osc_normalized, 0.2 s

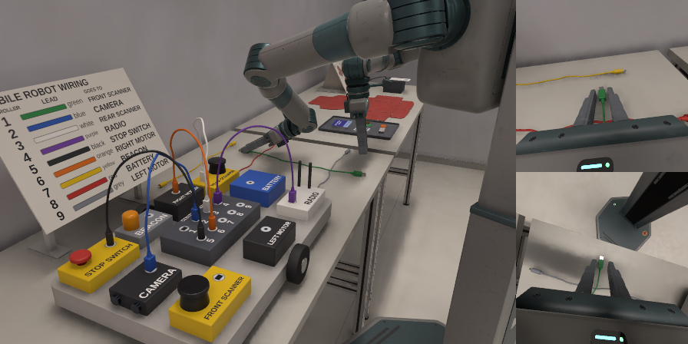R 344 -13 96, -14 -9 -98, -54 84 0, 28. L 753 133 19, 77 39 -51, 45 -89 0, 28. Base. Camera -403 1046 542, 71 -59 -39, -64 -77 0

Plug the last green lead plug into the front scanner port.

[0.000, 0.000, 0.000, 0.000, 0.000, 0.000, 0.57, 0.000, 0.002, -0.007, 0.000, 0.000, 0.000, 0.57, 0.000, 0.000, 0.000]
